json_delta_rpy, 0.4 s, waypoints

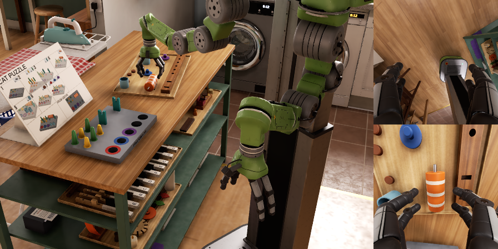R 64 -750 78, 0 0 -100, -70 72 0, 68, tips 18 -42 147, 18 42 147, -18 42 147, -18 -42 147. L 423 309 226, 0 0 -100, 0 -100 0, 126, tips 18 74 147, 18 -74 147, -18 -74 147, -18 74 147. Base. Camera 1089 948 1016, -50 -69 -53, -81 59 1

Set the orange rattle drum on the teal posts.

{"right": {"position": {"x": 0.0, "y": -0.6, "z": -27.1}, "grip": 0.45, "thumb": {"thumb_x": 0.0, "thumb_y": 6.3, "thumb_z": 0.0}, "index": {"index_x": 0.0, "index_y": -6.0, "index_z": 0.0}, "middle": {"middle_x": 0.0, "middle_y": -5.9, "middle_z": 0.0}, "ring": {"ring_x": 0.0, "ring_y": 5.9, "ring_z": 0.0}}, "left": {"position": {"x": 0.0, "y": -0.1, "z": 0.1}}, "base": {"forward": 0.1, "left": 0.1, "turn_left": 0.0}}
